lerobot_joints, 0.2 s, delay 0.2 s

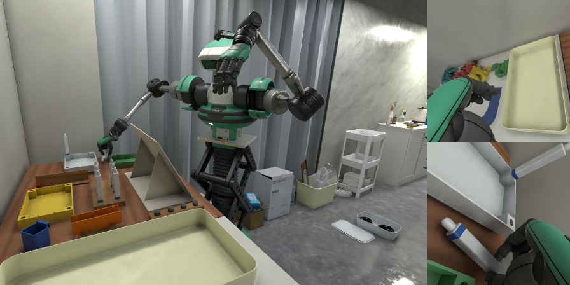R joints 70 105 -104 104 -147 52 -103, 273 -657 35, -25 -22 -94, 65 -76 0, 5, tips 16 32 124, 16 59 126, 7 45 63, -10 43 56, -22 42 51. L joints 90 49 -40 103 66 -109 39, 499 240 462, 1 0 -100, -100 0 -1, 96, tips 15 12 123, 21 -106 124, 4 -106 125, -13 -107 122, -28 -104 102. Torso joints 276. Base. Camera 1134 553 479, -85 -47 -25, -49 87 4
{"right_j1.pos": 69.9, "right_j2.pos": 105.2, "right_j3.pos": -103.7, "right_j4.pos": 104.1, "right_j5.pos": -146.7, "right_j6.pos": 51.5, "right_j7.pos": -102.7, "right_grip.pos": 5, "right_thumb_x.pos": 16.0, "right_thumb_y.pos": 31.8, "right_thumb_z.pos": 124.4, "right_index_x.pos": 15.8, "right_index_y.pos": 59.2, "right_index_z.pos": 125.5, "right_middle_x.pos": 6.9, "right_middle_y.pos": 44.5, "right_middle_z.pos": 63.0, "right_ring_x.pos": -10.1, "right_ring_y.pos": 43.3, "right_ring_z.pos": 55.6, "right_little_x.pos": -21.9, "right_little_y.pos": 41.6, "right_little_z.pos": 50.8, "left_j1.pos": 90.0, "left_j2.pos": 48.9, "left_j3.pos": -40.1, "left_j4.pos": 103.4, "left_j5.pos": 66.4, "left_j6.pos": -109.2, "left_j7.pos": 38.6, "left_grip.pos": 100, "left_thumb_x.pos": 15.1, "left_thumb_y.pos": 12.0, "left_thumb_z.pos": 123.1, "left_index_x.pos": 21.1, "left_index_y.pos": -105.7, "left_index_z.pos": 124.2, "left_middle_x.pos": 4.0, "left_middle_y.pos": -106.2, "left_middle_z.pos": 125.3, "left_ring_x.pos": -12.5, "left_ring_y.pos": -106.9, "left_ring_z.pos": 121.5, "left_little_x.pos": -28.1, "left_little_y.pos": -104.4, "left_little_z.pos": 102.2, "t1.pos": 275.5, "forward.pos": 0.0, "left.pos": 0.0, "turn_left.pos": 0.0}

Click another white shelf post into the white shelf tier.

{"right_j1.pos": 69.0, "right_j2.pos": 103.1, "right_j3.pos": -105.0, "right_j4.pos": 101.4, "right_j5.pos": -147.3, "right_j6.pos": 48.3, "right_j7.pos": -101.3, "right_grip.pos": 0, "right_thumb_x.pos": 18.2, "right_thumb_y.pos": 48.9, "right_thumb_z.pos": 119.1, "right_index_x.pos": 18.7, "right_index_y.pos": 42.0, "right_index_z.pos": 119.2, "right_middle_x.pos": 6.8, "right_middle_y.pos": 44.6, "right_middle_z.pos": 63.0, "right_ring_x.pos": -10.2, "right_ring_y.pos": 43.6, "right_ring_z.pos": 55.4, "right_little_x.pos": -21.5, "right_little_y.pos": 41.5, "right_little_z.pos": 50.8, "left_j1.pos": 90.0, "left_j2.pos": 48.9, "left_j3.pos": -40.1, "left_j4.pos": 103.4, "left_j5.pos": 66.4, "left_j6.pos": -109.2, "left_j7.pos": 38.6, "left_grip.pos": 100, "left_thumb_x.pos": 15.1, "left_thumb_y.pos": 12.0, "left_thumb_z.pos": 123.1, "left_index_x.pos": 21.1, "left_index_y.pos": -105.7, "left_index_z.pos": 124.2, "left_middle_x.pos": 4.0, "left_middle_y.pos": -106.2, "left_middle_z.pos": 125.3, "left_ring_x.pos": -12.5, "left_ring_y.pos": -106.9, "left_ring_z.pos": 121.5, "left_little_x.pos": -28.1, "left_little_y.pos": -104.4, "left_little_z.pos": 102.2, "t1.pos": 275.6, "forward.pos": -0.1, "left.pos": 0.0, "turn_left.pos": 0.0}
